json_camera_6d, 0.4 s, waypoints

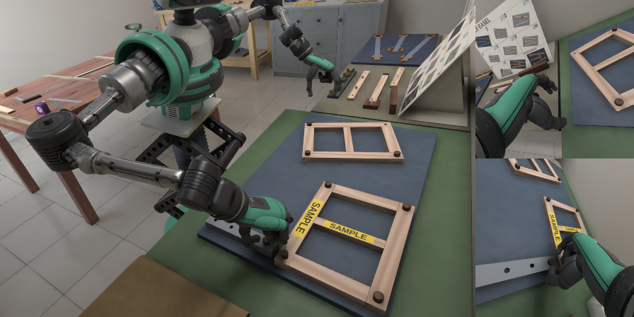R 60 164 588, 14 82 55, 94 -28 19, 15, tips 17 26 107, 17 68 108, 6 44 74, -10 40 66, -21 39 60. L 297 -231 1022, 10 91 41, -97 0 25, 64, tips 15 -7 124, 24 -86 125, 7 -86 125, -10 -41 66, -21 -39 60. Base. Camera 519, -13 -82 -56
{"right": {"position": [0.060, 0.164, 0.588], "rotation": [-0.314, -0.495, 0.810, 0.940, -0.284, 0.190], "gripper": 0.015, "thumb": [0.017, 0.026, 0.107], "index": [0.017, 0.068, 0.108], "middle": [0.006, 0.044, 0.074], "ring": [-0.010, 0.040, 0.066], "little": [-0.021, 0.039, 0.060]}, "left": {"position": [0.297, -0.231, 1.022], "rotation": [-0.229, 0.420, -0.878, -0.968, -0.003, 0.252], "gripper": 0.064, "thumb": [0.015, -0.007, 0.124], "index": [0.024, -0.086, 0.125], "middle": [0.007, -0.086, 0.125], "ring": [-0.010, -0.041, 0.066], "little": [-0.021, -0.039, 0.060]}, "base": [0.000, 0.000, 0.000]}

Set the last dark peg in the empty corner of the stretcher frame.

{"right": {"position": [0.061, 0.175, 0.596], "rotation": [-0.314, -0.495, 0.810, 0.940, -0.285, 0.190], "gripper": 0.015, "thumb": [0.017, 0.026, 0.107], "index": [0.017, 0.068, 0.108], "middle": [0.006, 0.044, 0.074], "ring": [-0.010, 0.040, 0.066], "little": [-0.021, 0.039, 0.060]}, "left": {"position": [0.296, -0.231, 1.021], "rotation": [-0.221, 0.419, -0.881, -0.970, 0.004, 0.245], "gripper": 0.064, "thumb": [0.015, -0.006, 0.124], "index": [0.024, -0.086, 0.125], "middle": [0.007, -0.086, 0.125], "ring": [-0.010, -0.041, 0.067], "little": [-0.021, -0.039, 0.059]}, "base": [0.000, 0.000, 0.000]}
